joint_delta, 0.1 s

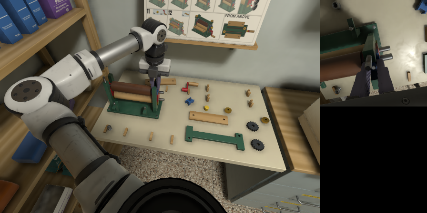R joints -65 98 84 101 81 94 -36, 727 123 157, -1 0 -100, 0 -100 0, 14. Torso joints 677. Base. Head 10 50. Camera 246 14 604, 64 12 -76, 18 -98 0

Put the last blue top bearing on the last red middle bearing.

R503509490496489508499504 B500500500 E499500
